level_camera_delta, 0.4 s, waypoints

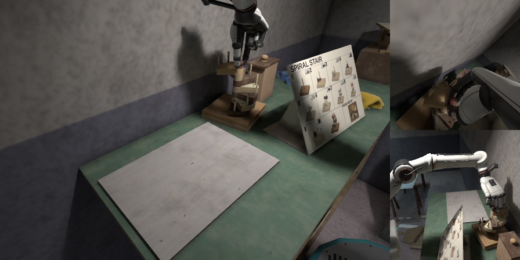R 164 265 842, 0 100 0, 43 0 90, 20, tips 22 46 176, 34 88 178, 8 88 178, -15 61 79, -31 59 72. Base. Camera 1349, 0 56 83, 100 1 0

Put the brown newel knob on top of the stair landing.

R500498499500520499506t500498500i499504500m500503500r500500500l501500500 B500500500
